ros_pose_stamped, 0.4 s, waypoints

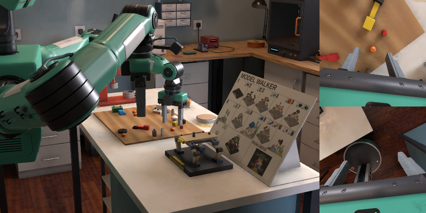R 398 -298 1111, 0 0 -100, -14 -99 0, 110. L 633 323 849, -1 -1 -100, 72 -69 0, 60. Base. Camera 215 -1369 1425, 20 94 -28, 98 -21 -1
right_pose: {position: {x: 0.3975, y: -0.2981, z: 1.1107}, orientation: {x: -0.997, y: 0.071, z: 0.000, w: 0.002}}
right_gripper: {position: 0.1100}
left_pose: {position: {x: 0.6330, y: 0.3229, z: 0.8486}, orientation: {x: 0.920, y: 0.391, z: -0.004, w: 0.002}}
left_gripper: {position: 0.0602}
base: {forward: 0.0000, left: 0.0000, turn_left: 0.000}

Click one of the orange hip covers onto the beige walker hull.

right_pose: {position: {x: 0.3974, y: -0.2981, z: 1.1107}, orientation: {x: -0.997, y: 0.071, z: 0.000, w: 0.002}}
left_pose: {position: {x: 0.6327, y: 0.3226, z: 0.8229}, orientation: {x: 0.920, y: 0.391, z: -0.004, w: 0.002}}
left_gripper: {position: 0.0292}
